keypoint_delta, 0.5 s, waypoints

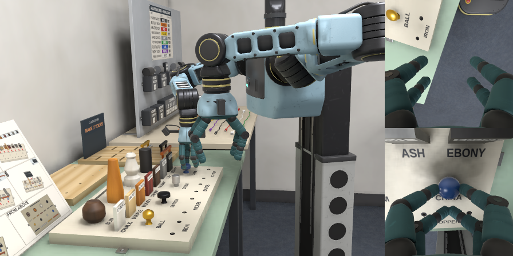R -19 379 1298, 2 100 3, 20 -4 98, 25, tips 19 -20 130, 19 21 132, -19 6 127, -19 -6 127. L 48 225 844, 0 100 0, 99 0 14, 60, tips 18 38 131, 19 -38 131, -19 -38 131, -19 38 131. Base. Camera 1238, -1 19 98, 100 4 0

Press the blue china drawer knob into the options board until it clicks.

R501495500497501487502500513t500492500i500507500m500512502r500489502 L501500500t500500500i500499500m500500500r500500500
